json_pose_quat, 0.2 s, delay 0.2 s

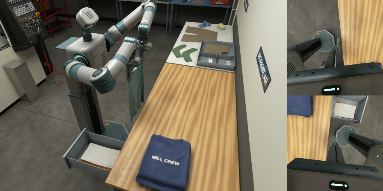R 407 -119 1217, -10 0 -99, -99 0 10, 4. L 406 126 1210, -10 0 -99, 99 0 -10, 5. Base. Camera 860 -1093 1941, -26 73 -63, 95 32 -2
{"right": {"position": [0.407, -0.119, 1.217], "rotation": [0.038, 0.706, -0.706, -0.036], "gripper": 0.004}, "left": {"position": [0.406, 0.126, 1.210], "rotation": [0.035, -0.705, -0.708, 0.036], "gripper": 0.005}, "base": [0.000, 0.000, 0.000]}

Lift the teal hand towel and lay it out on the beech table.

{"right": {"position": [0.412, -0.116, 1.178], "rotation": [0.037, 0.706, -0.707, -0.037], "gripper": 0.005}, "left": {"position": [0.412, 0.129, 1.172], "rotation": [0.035, -0.704, -0.708, 0.036], "gripper": 0.003}}
